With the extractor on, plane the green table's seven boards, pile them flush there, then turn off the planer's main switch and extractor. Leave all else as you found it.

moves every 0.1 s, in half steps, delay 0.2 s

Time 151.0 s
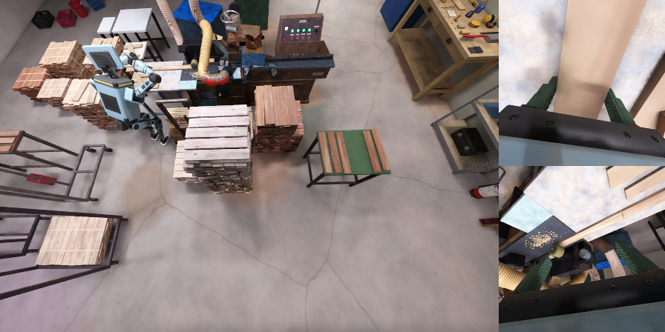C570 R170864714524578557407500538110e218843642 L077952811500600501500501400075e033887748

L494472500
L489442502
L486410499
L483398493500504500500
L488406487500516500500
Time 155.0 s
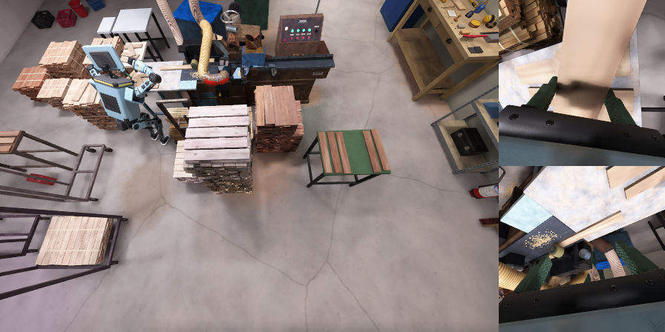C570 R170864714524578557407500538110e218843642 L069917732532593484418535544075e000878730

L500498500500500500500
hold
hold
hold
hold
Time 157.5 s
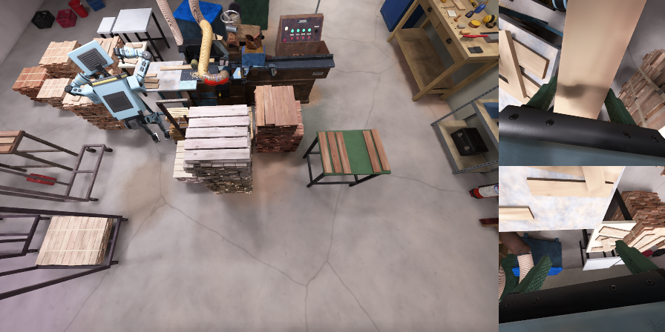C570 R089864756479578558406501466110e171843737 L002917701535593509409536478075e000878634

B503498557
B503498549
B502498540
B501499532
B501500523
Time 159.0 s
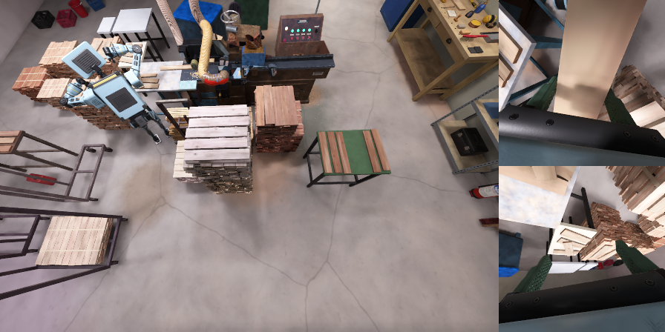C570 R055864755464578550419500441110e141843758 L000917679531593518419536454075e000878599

hold
hold
R523512511499494497492
R549526523497490497500
R571536532496486494500
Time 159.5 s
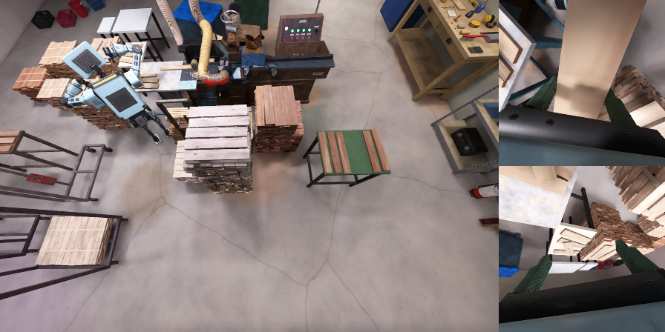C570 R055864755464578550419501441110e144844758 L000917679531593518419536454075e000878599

R582542537497482492500
R587546541497480492500
R589546541496482494500
R589546541497482492500
R587546541497482492500
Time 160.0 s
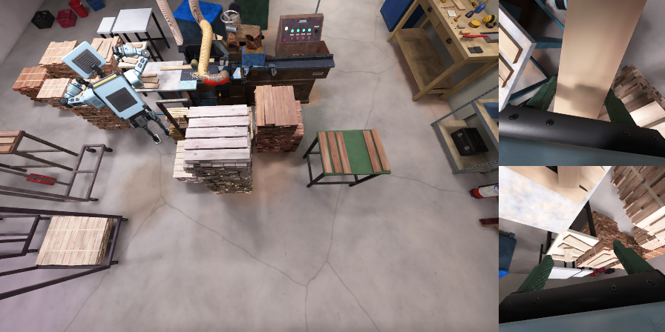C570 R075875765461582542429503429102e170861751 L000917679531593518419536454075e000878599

R587546541495482491500
R589546541495480491500
R589544541497480492500
R587544541497480492500
R587546541497482492500e536526452
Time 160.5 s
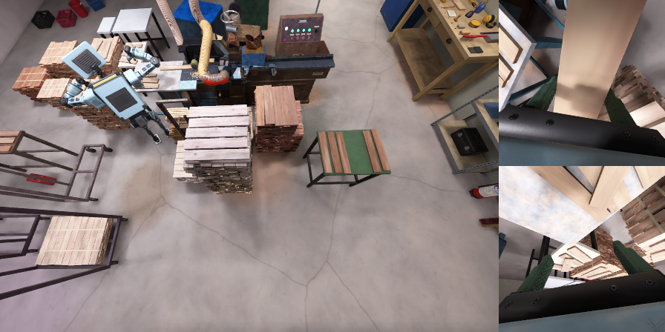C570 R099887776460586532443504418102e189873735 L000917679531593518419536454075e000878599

R589546541497482492500e527526459 Le501504503
R589544541497480492500
R587544541497480492500
R589548541495482491500
R589544541497482492500
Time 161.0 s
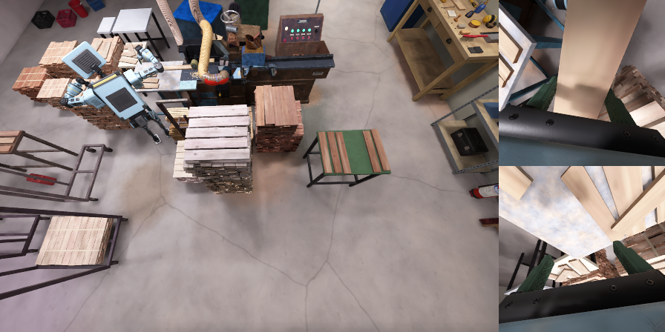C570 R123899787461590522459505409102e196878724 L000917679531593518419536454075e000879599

R587544541497482492500
R587544541497480492500e497502503
R587544541497480492500e491504512
R589544541498482493500
R588544543498482493500
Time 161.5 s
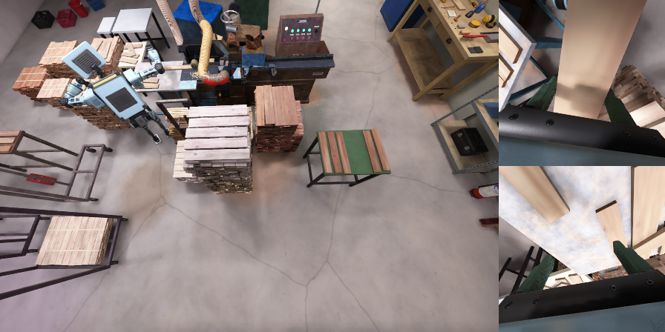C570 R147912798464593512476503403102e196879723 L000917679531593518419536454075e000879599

R589546541497482492500
R586546542497480490500
R583542541497482490500
R569534533498486493500
R551526524500490496500
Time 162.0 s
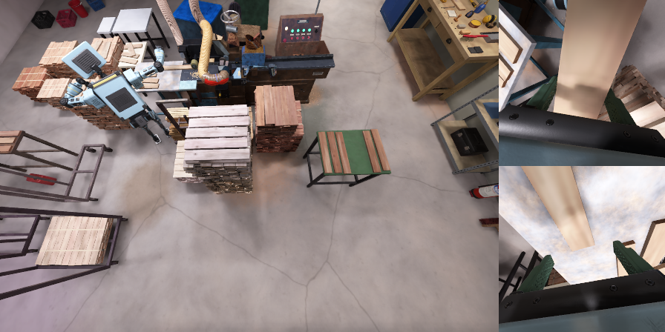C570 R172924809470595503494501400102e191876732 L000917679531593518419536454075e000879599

R526514515499494497500
R509504506
R500500500501500498500
hold
hold
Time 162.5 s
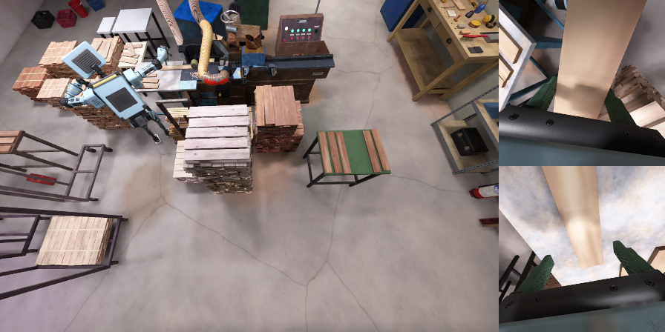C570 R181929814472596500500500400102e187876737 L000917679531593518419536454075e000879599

hold
hold
R502500501
R504500501
hold
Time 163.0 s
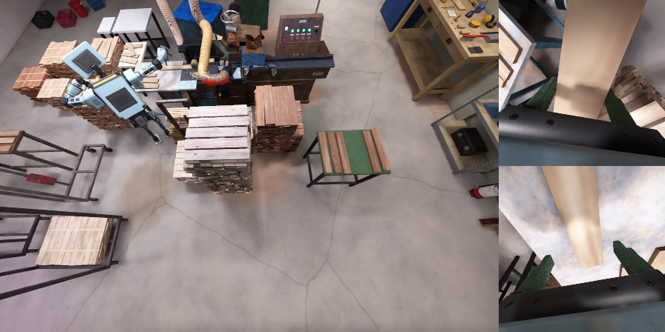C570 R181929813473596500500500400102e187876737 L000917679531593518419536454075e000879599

hold
hold
hold
hold
R529514498500500494500
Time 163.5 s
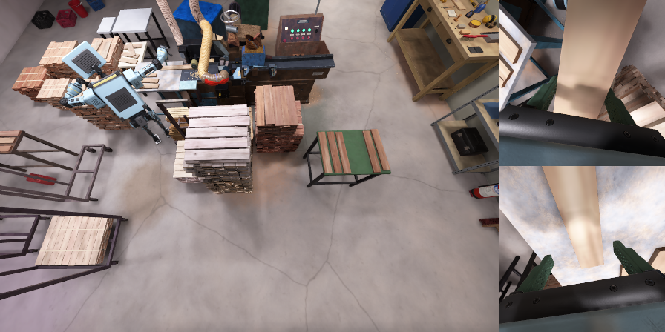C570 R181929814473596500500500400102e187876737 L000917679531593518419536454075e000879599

R557530497500500485500
R576540493500500478500
R579542495501498477500
R586544495501500477500
R581546495501500477500
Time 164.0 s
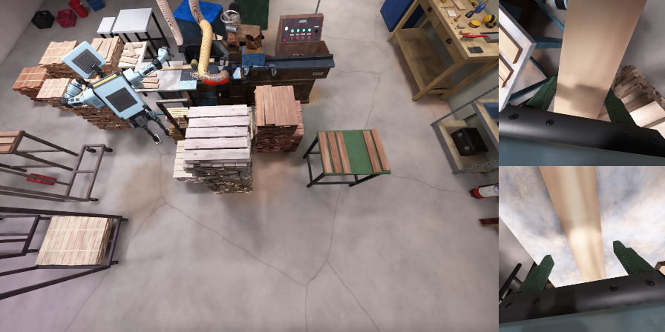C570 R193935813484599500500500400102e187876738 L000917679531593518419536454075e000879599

R562544494500500483500
R538542496500500489500
R518542498500500494500
R506540500
R500524500
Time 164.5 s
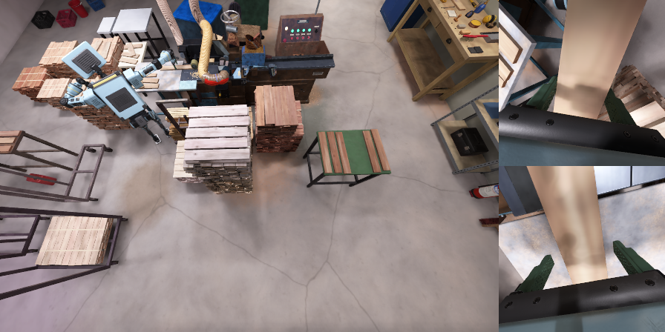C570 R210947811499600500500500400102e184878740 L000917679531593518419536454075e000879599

R500508500
hold
hold
hold
R498500499500500500460
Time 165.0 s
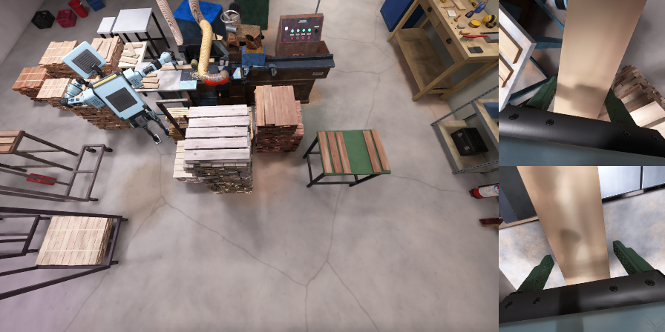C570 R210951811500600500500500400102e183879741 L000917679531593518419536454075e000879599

R498500499500500500460
R500500500500500500460
R502500501500500500460
R497500501500500500490
R476498501500500500490
